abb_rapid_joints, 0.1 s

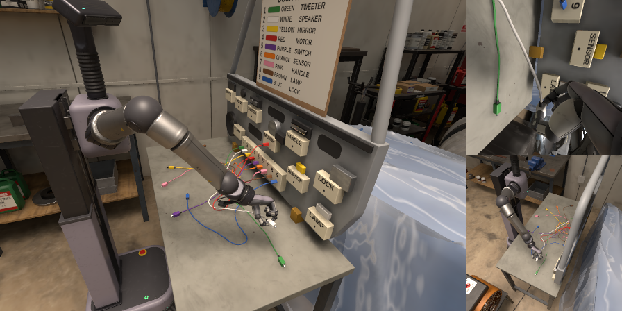R joints 144 52 -15 94 -4 19 -88, 512 -518 128, 21 -66 -73, 96 29 1, 4, tips 15 27 91, 15 49 92, 6 38 53, -8 36 47. Torso joints 807. Base. Camera 177 -981 673, 34 81 -48, 93 -38 3
MoveAbsJ [143.8,51.9,-15.4,94.0,-4.2,19.1,-88.3], vmax, fine, tool0;
g_MoveTo 3.8;
Set_thumb [15.2,27.2,90.8];
Set_index [15.4,49.1,91.9];
Set_middle [5.6,38.1,52.9];
Set_ring [-8.5,35.6,46.6];
Set_torso [806.9];
Set_base [0.0,0.0,0.0];

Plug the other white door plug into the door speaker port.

MoveAbsJ [157.0,48.6,-25.9,101.4,-4.3,17.3,-88.0], vmax, fine, tool0;
g_MoveTo 0.0;
Set_thumb [17.6,48.7,76.1];
Set_index [20.3,27.9,75.3];
Set_middle [5.7,37.3,52.9];
Set_ring [-8.4,35.6,46.5];
